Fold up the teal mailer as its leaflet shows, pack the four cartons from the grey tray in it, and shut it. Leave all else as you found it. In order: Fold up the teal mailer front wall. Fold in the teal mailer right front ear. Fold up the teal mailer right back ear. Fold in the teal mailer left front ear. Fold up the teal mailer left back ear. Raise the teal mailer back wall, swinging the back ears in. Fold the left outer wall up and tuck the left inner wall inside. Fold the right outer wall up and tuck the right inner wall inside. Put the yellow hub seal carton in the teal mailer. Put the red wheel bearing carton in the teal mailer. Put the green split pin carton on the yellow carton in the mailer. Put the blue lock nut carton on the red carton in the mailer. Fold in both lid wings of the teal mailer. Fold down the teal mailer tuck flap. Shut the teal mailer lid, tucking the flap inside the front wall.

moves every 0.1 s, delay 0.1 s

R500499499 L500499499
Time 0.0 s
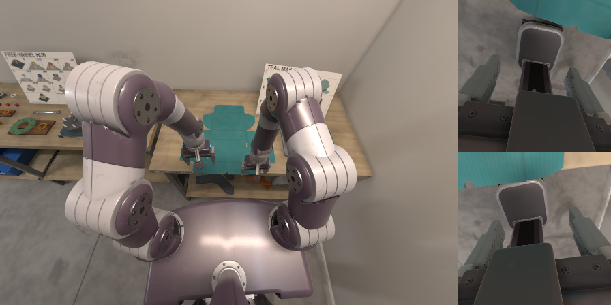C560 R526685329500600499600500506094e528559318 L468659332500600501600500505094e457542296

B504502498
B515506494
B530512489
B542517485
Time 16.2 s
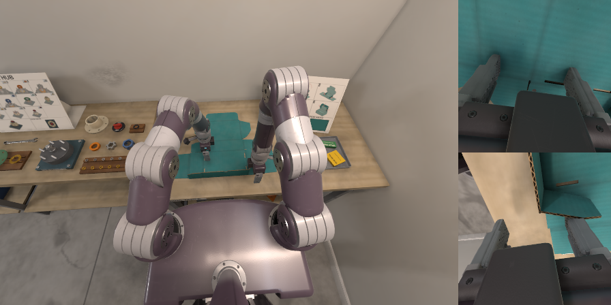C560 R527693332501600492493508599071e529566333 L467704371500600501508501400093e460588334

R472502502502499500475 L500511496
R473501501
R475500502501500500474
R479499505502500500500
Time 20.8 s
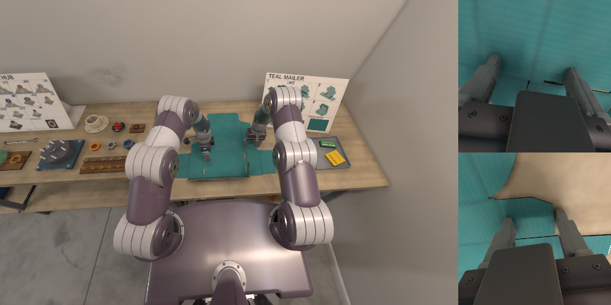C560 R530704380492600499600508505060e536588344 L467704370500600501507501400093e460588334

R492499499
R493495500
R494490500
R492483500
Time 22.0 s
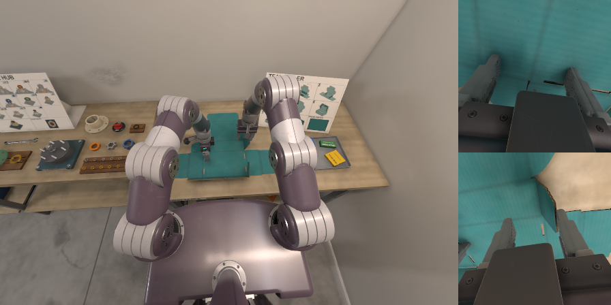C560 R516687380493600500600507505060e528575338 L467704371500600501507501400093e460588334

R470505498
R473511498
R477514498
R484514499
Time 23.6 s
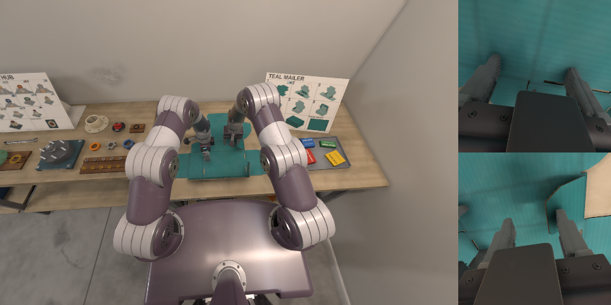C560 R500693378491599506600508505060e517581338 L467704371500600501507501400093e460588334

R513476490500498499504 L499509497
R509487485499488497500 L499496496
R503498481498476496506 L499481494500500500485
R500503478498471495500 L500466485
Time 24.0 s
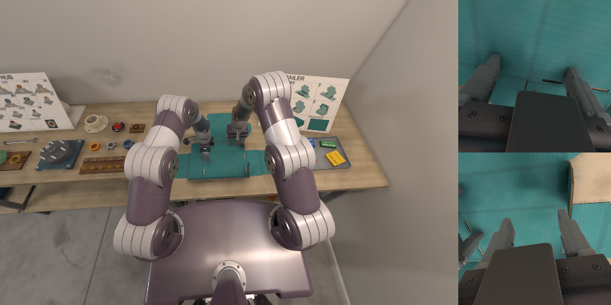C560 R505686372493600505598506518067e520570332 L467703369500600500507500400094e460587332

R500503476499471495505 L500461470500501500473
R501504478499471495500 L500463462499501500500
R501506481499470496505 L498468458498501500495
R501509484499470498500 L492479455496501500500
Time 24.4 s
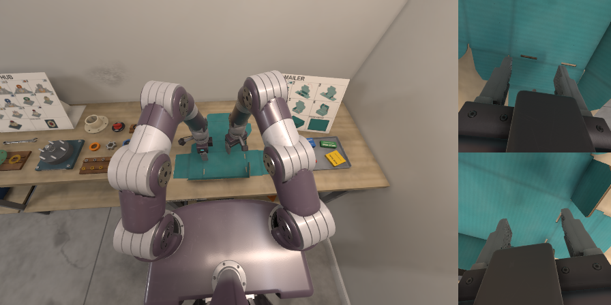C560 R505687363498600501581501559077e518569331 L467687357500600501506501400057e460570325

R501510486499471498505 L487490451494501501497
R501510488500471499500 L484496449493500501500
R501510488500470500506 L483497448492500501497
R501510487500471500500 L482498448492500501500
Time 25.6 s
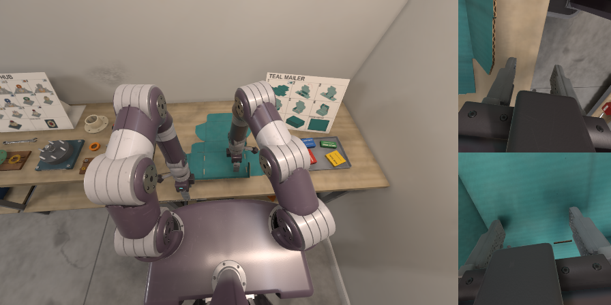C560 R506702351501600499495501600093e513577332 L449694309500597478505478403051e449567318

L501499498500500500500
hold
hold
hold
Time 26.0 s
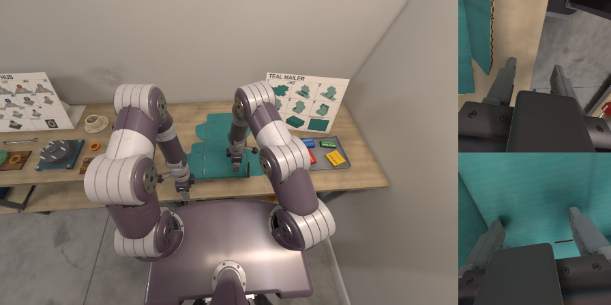C560 R506701351501600500495500600093e513577333 L449693309500597478505478403051e449568319

hold
R501499498
hold
R501499499 L501499499
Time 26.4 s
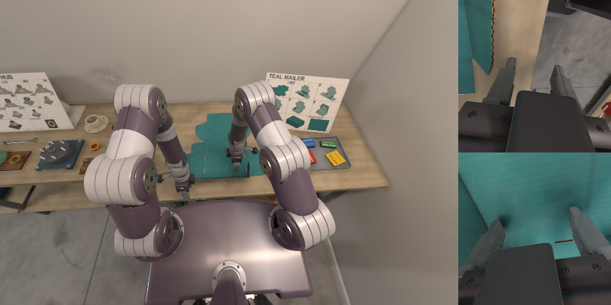C560 R506701351501600499495501600093e513577332 L449693309500597478505478403051e449568319

hold
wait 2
R501503499500499500500
R502508500501499501500
R503510500
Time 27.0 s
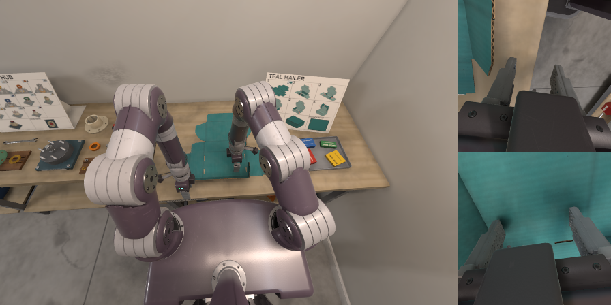C560 R506702351500600500494500600093e513578333 L449693309500597478505478403051e449567319

R502508499
R501507499
R501508499
R501507499
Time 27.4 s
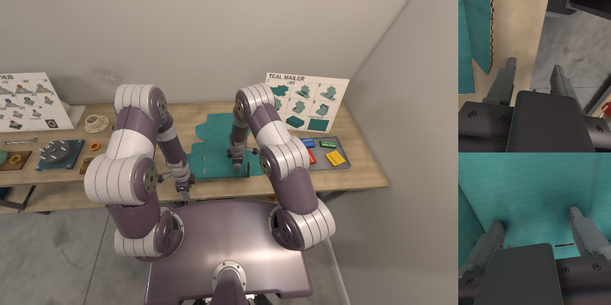C560 R506704352500600499494501600093e514580334 L449693309500597478505478403051e449568320

hold
hold
hold
L500498512502500500515
L501498525504500501532
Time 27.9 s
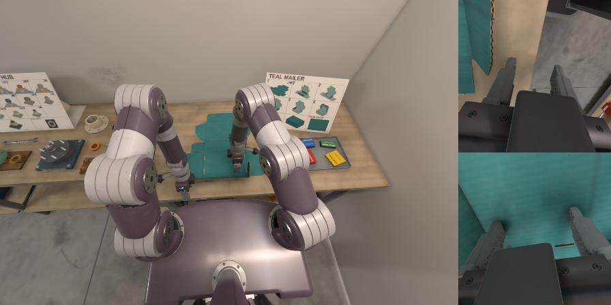C560 R506704352500600499494501600093e514580334 L449693310500598478505478403051e449568320

L503499529505500501500
R501507500 L507502531505500501506
L512503527505500500500
L518503523505501500494
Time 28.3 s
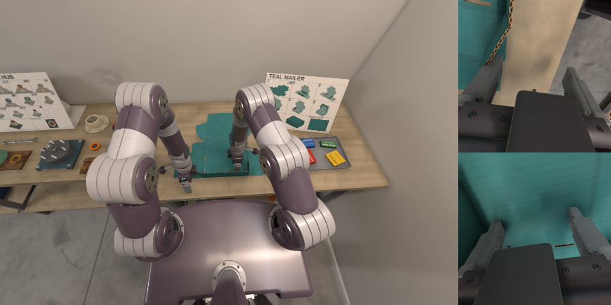C560 R507704352500600499494501600093e514580335 L451693323499599486507486401088e450567320

L523503518504501501500
L526503513502501501489
L527503509502501500500
L528504504502501500475
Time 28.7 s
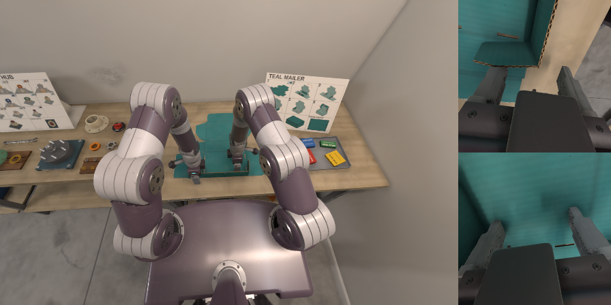C560 R506704352500600499494501600093e514580335 L460693331499600493506493400071e457567320

L527503503
L525501503501500500474
L520500506502500499500
L516501507503500499490
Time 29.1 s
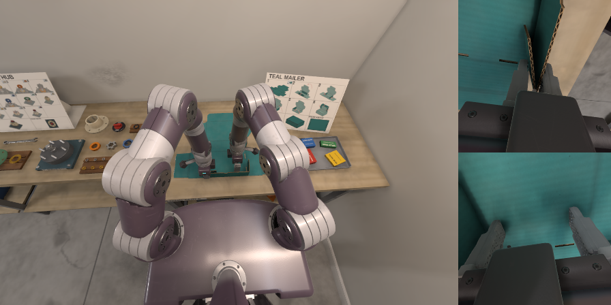C560 R507704352500600499494501600093e514580335 L471694332498600495506496400021e466569320

L509500505
L504498503501500500514
L499485504
L492472506500499500505
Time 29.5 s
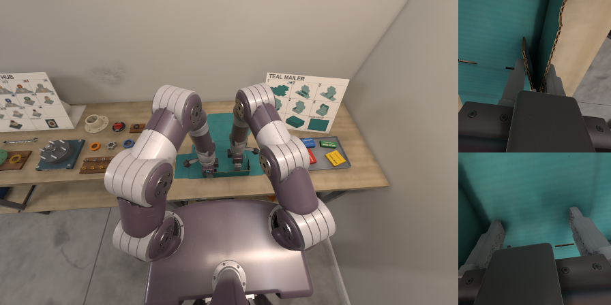C560 R507704352500600499494501600093e514580334 L473693334499600498506498400028e468569319

L483468516501490499500
L477472526501479499508
L476483532501470500500
L479494534500464501508
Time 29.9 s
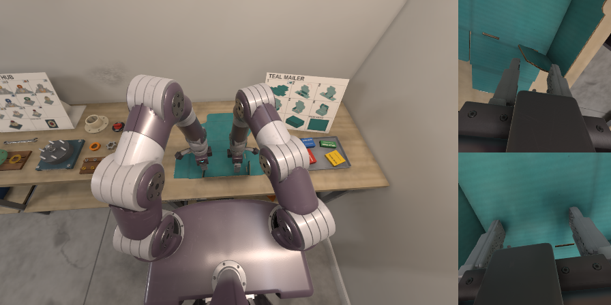C560 R507704352500600499494501600093e514580335 L466681342500600499527499404041e461560316

L480500533500462501500
L480501533501462501508
L481503534501462501500
L482506534501462500503
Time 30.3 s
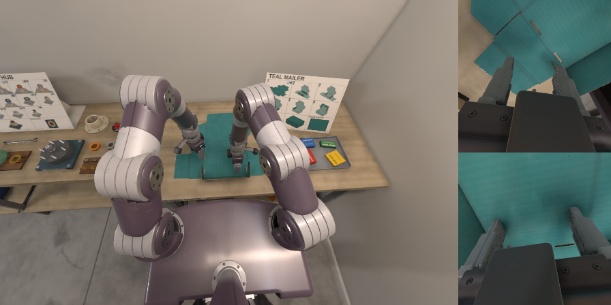C560 R507704352500600499494501600093e514580334 L457681357500600499574499433057e454563321

L483515533500462498500
L485525533500463497500
L489534531500467496500
L492537526500472495500
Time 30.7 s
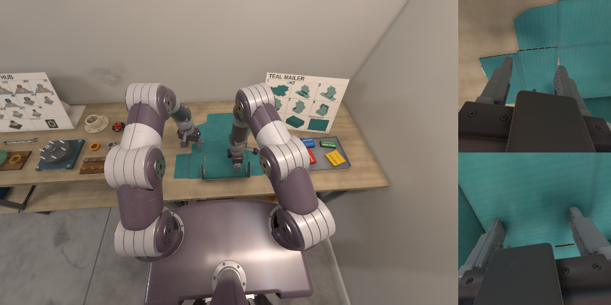C560 R507704352500600499494501600093e514580334 L450689372504600499598496483060e448574329

L495531516500482497500
L498522506501492499500
L501511501
L501503500
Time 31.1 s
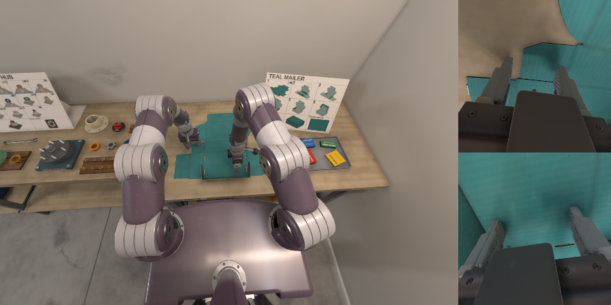C560 R507704352500600499494501600093e514580334 L448701377508600500599492506060e445588335

hold
hold
L502500499
L506501500
L507504500500500499500
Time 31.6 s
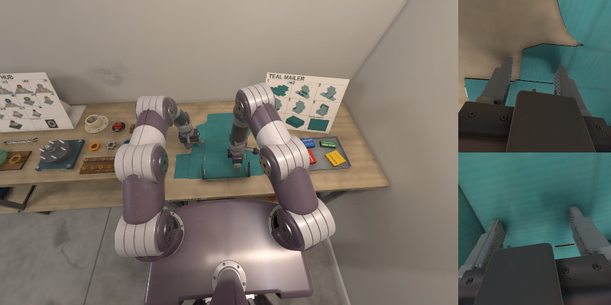C560 R507704352500600499494501600093e514580334 L449702377508600501599492506060e445589335

L504508500
L501508500500500500500
L500504500
hold
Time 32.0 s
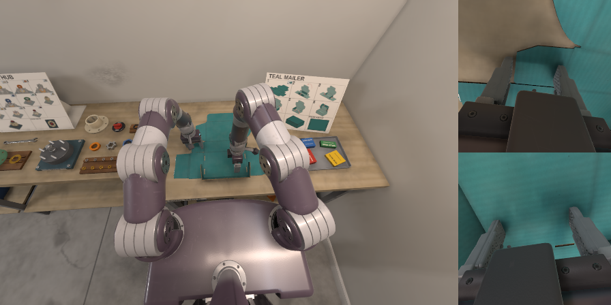C560 R506704352500600499494501600093e514580335 L450704378508600501599492506060e446591336

R500508499 L500501500
hold
hold
R500507499
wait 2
L504500500
L507499499
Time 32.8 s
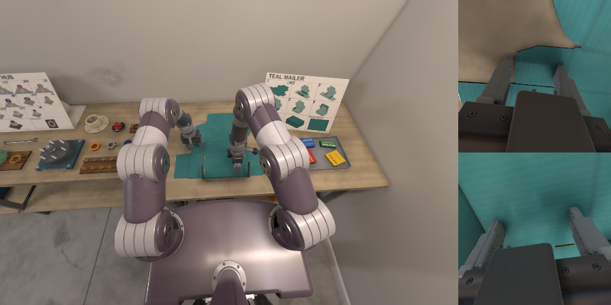C560 R506704352500600499494501600093e514580334 L451704378508600501599492506060e446591336

L506495499
L505489499
L507483499
L510479499
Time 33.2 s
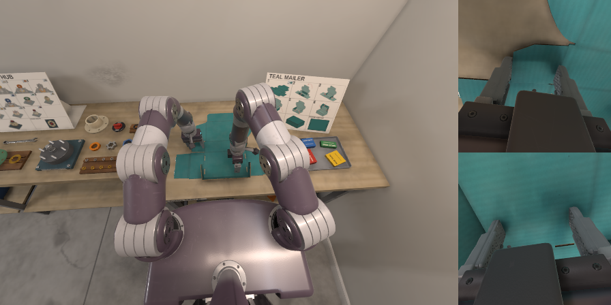C560 R507704352500600499494501600093e514580334 L452701378508600501600492506062e448589335

L515477499
L519477500
L521482500
L523486500
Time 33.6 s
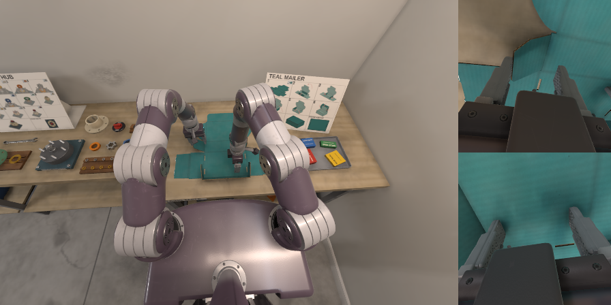C560 R507704352500600499494501600093e514580334 L457691378508600501600492506061e450581333

L526490501
L528494501
L529499501
L528504501
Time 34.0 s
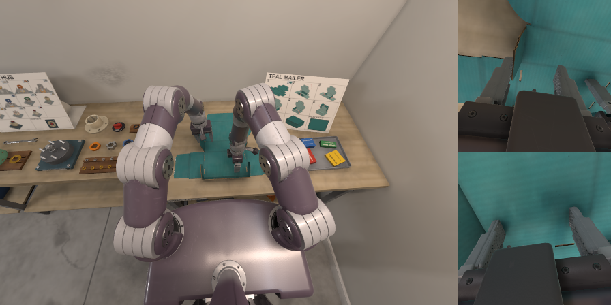C560 R506704352500600499494501600093e514580335 L468686379508600501600492506060e456578332

L526510501
L522513501
L516514501
L510515501
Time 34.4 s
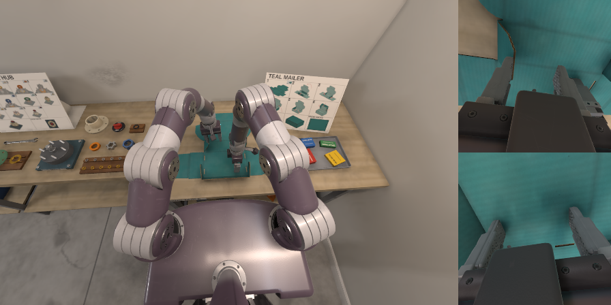C560 R506704352500600499494501600093e513580335 L478688380508600501600492506059e462581332

L508522500
L509526500
L506524499
L502517500
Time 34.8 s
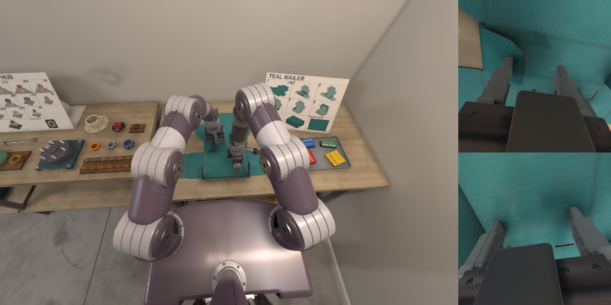C560 R506704352500600499494501600093e514580334 L482698379509600500599491506060e465588333

L501509500
L499501499
L495489500
L490480501
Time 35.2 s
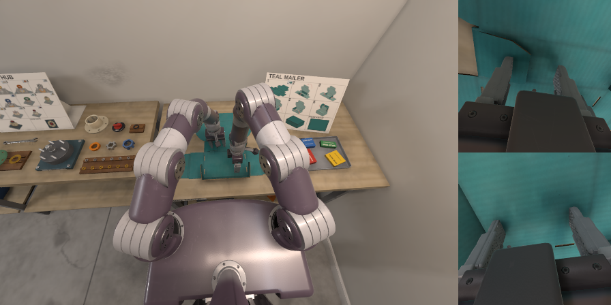C560 R506704352500600499494501600093e514580334 L482701379509600501599491506060e465592334

L484479504
L479482508500500501482
L475488509500500502500
L472494508499500504460
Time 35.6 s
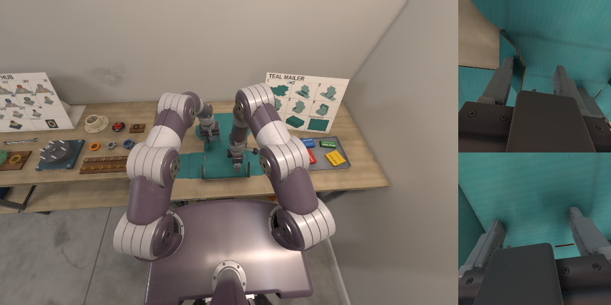C560 R506704352500600499494501600093e514580334 L474692382508600501600492506044e461586333

L469498507499499506500
L470500507500500506500
L482500504500500504500
hold
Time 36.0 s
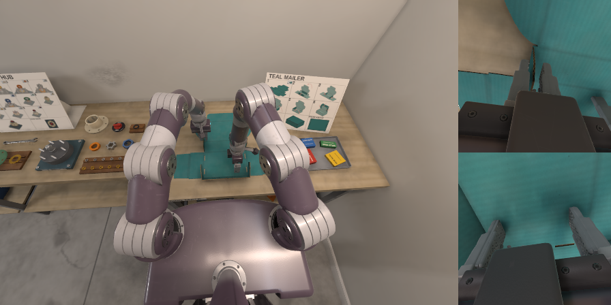C560 R507704352500600499494501600093e514580334 L462692385501600500600499506018e456586335

hold
L501500499500500500482
hold
hold
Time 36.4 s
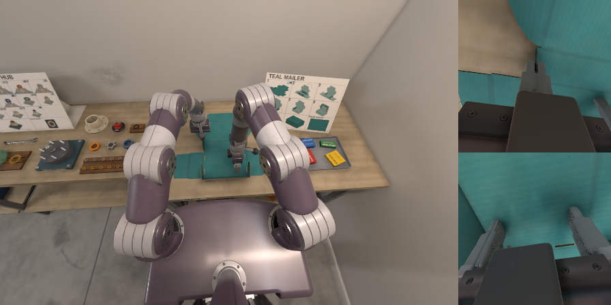C560 R506704352500600499494501600093e514580334 L461692385501600500600499506002e455587335

hold
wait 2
L500495491501500501507
L501490483
L503489477
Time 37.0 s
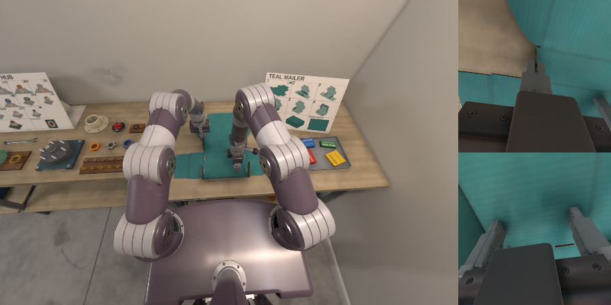C560 R506704351500600499494501600093e514580334 L461691384500600502600499506002e455585334

L503491475499500500507
L503494473
L504497473
L504501472498501500500
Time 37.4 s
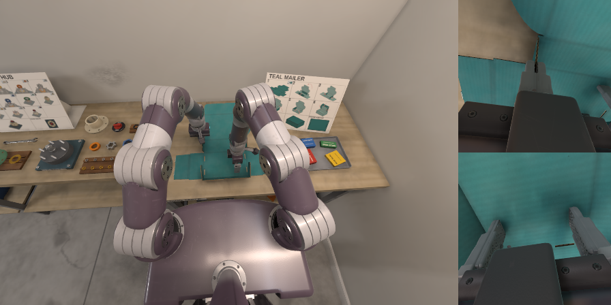C560 R507704351500600499493501600093e514580334 L462687375500600504600500506003e456576329

L503504472
L503507472499501499500
L503509472
L503512473498501500500
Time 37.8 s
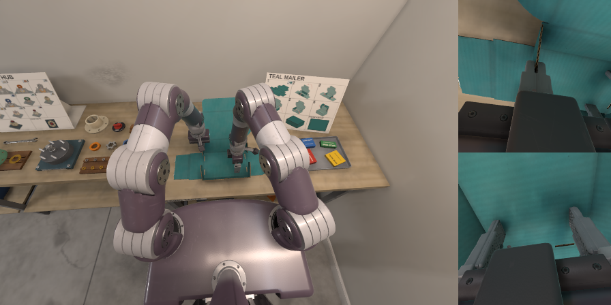C560 R507704352500600499493501600093e514580334 L463687366500600506600500507003e457571326

L503514475
L503516477499501500500
R501504500 L503515480
R501489500 L503510486
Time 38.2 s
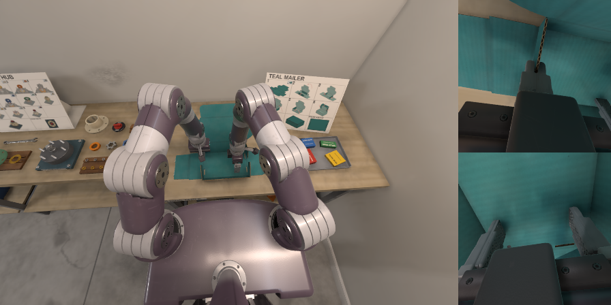C560 R507704352500600499493501600093e514580335 L463692357500600506600500507003e458571324

R502471499501501500497 L502505493
R505460496
R509458492
R515461490500500500497
